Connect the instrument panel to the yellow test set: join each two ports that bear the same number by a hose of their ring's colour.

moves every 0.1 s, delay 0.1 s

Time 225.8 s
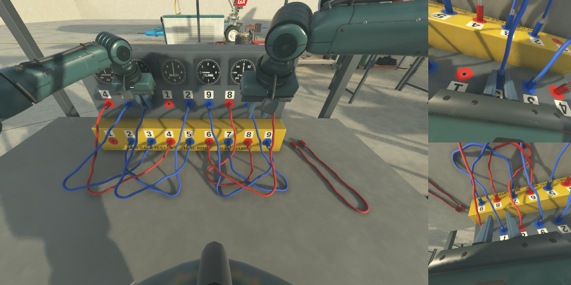C539 R529558347500591542400500501028e596505289 L438569384501591541400500500014e403532298 E500540

L500500514e505498503
L500500516e505498503
L500500517e505498503
L500501518
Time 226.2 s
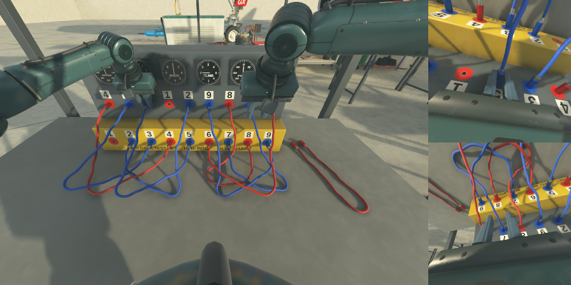C539 R529557347500590543400500501028e596505290 L438569385501592540400500500014e404532299 E500540

L500501518
hold
hold
L500501512
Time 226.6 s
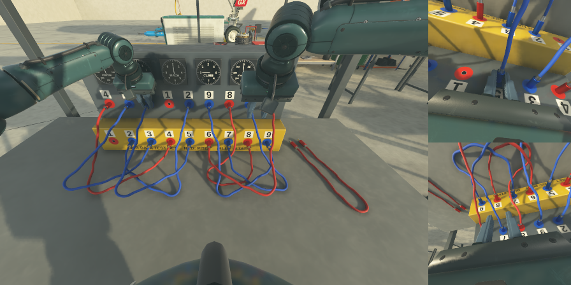C539 R529557347500590543400500501028e596505290 L438568385501591541400501500014e403532299 E500540

L500501507
L500501502
L501501499502500499514
L501501499
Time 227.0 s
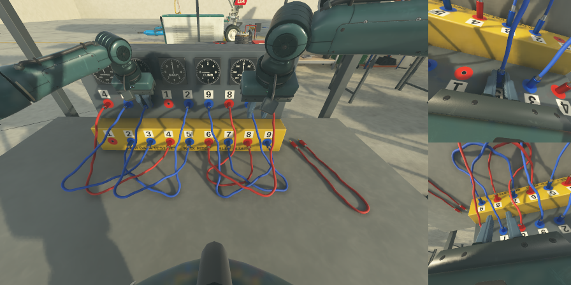C540 R529558347500591542400500501028e596505288 L438568384501590543400501500018e401532296 E500540

hold
hold
hold
hold
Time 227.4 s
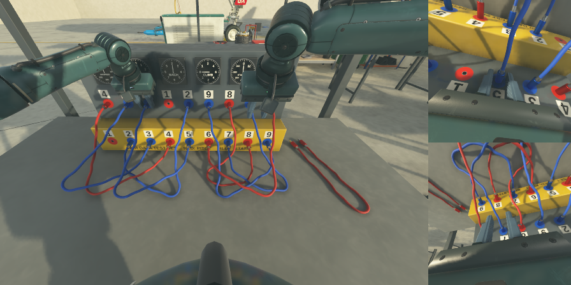C540 R529558347500591542400500501028e596505288 L438569384501590543400501500028e401532296 E500540

L499500494
L499500488500500501496
L499500485
L499501486
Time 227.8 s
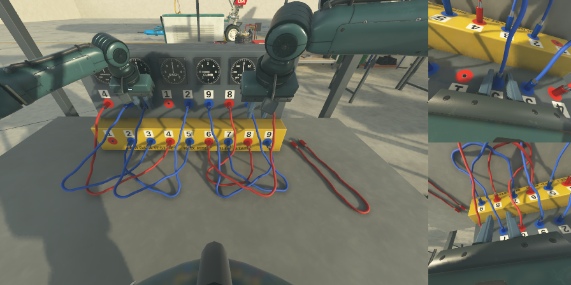C540 R529558347500591542400500501028e596505288 L438569380500590543400500500024e398532294 E500540

L499501492
L500500497
hold
L500500500500500500476
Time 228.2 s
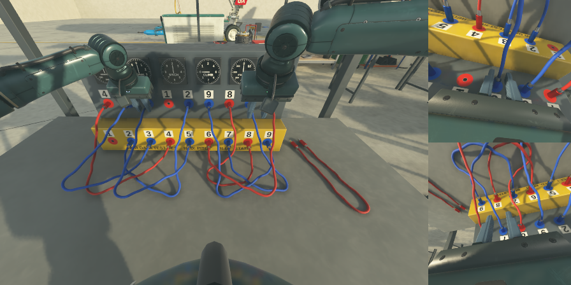C540 R529558347500591542400500501028e596505288 L438569377500590543400500500024e396532293 E500540

hold
hold
hold
hold
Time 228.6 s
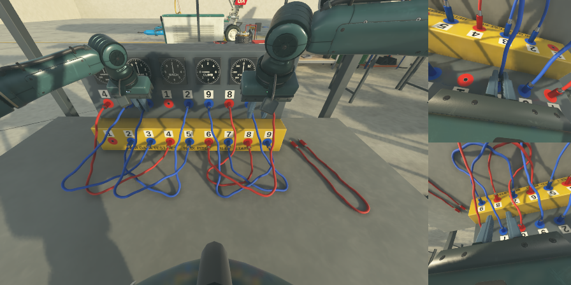C540 R529558347500591542400500501028e596505288 L438569377501590543400500500008e396532293 E500540

hold
L499500502
L499500504
L499500507
L499500510
L499500512
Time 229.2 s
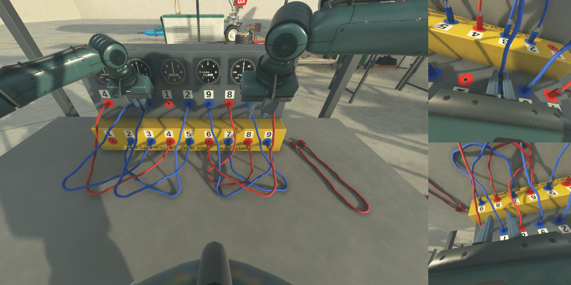C539 R529558347500591542400500501028e596505289 L438569378501591542400501501008e397532294 E500540

L499500514
L499500515
L499500517
L499500518
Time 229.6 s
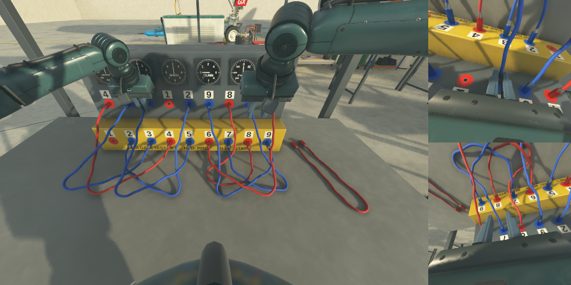C539 R529557347500590543400500501028e596505289 L438569379501592539400500501008e399532296 E500540

L499500519505500500500
L499500520
hold
L499501521
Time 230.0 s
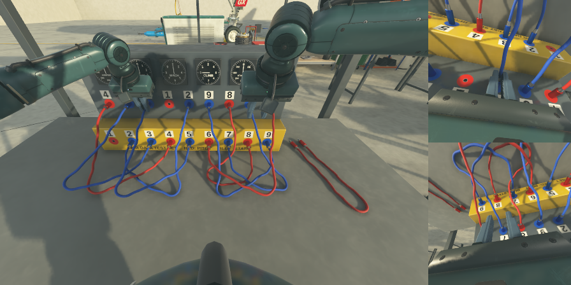C539 R529557347500590543400500501028e596505290 L438569379500593538400500501008e400532297 E500540

hold
L499501522
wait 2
L499501516
L499501510
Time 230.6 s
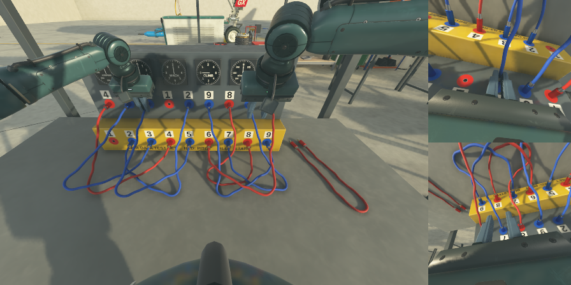C539 R529557347500590543400500501028e596505290 L438569379500593538400500501008e399532297 E500540

L499501505e490498492
L499500501505500500520
L499500500
hold
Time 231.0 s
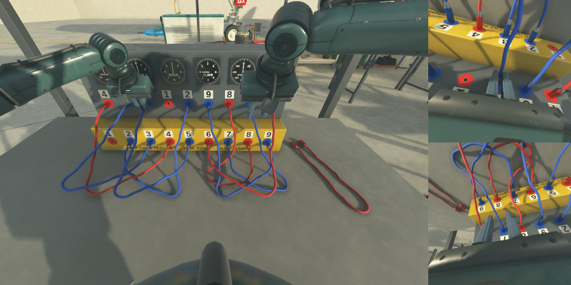C540 R529558347500591542400500501028e596505288 L438569377500591542400500501015e396531293 E500540

hold
L501500500
hold
hold
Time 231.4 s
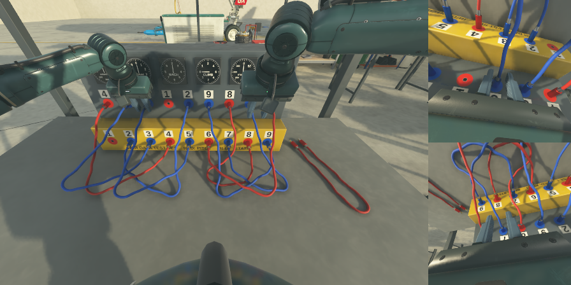C540 R529558347500591542400500501028e596505288 L438569377500590543400500501028e396531293 E500540

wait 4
L501500500
hold
hold
hold
L499484495
